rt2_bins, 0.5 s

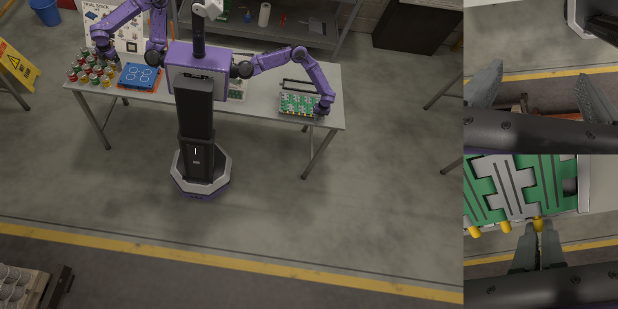R 90 -750 49, -1 0 -100, -1 -100 0, 10. L -7 472 356, 0 0 -100, -29 -96 0, 94. Base. Camera -1134 -247 1525, 51 0 -86, 13 -99 7

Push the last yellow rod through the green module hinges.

0 130 128 128 128 128 126 188 128 128 128 128 128 128 0 128 128 128
